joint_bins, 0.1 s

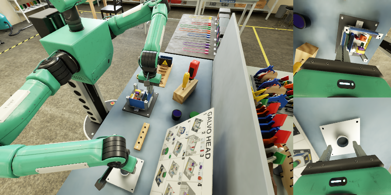R joints 102 77 -107 105 -89 84 -62, 516 -484 48, 0 1 -100, -100 0 0, 70. L joints 115 4 -109 96 -66 71 -6, 498 -92 119, 0 0 -100, -100 0 0, 2. Torso joints 569. Base. Camera 669 -586 666, -24 61 -75, 94 33 -3

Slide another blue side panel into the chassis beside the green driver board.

128 128 128 128 128 128 128 162 127 127 125 128 127 125 129 0 128 128 128 128
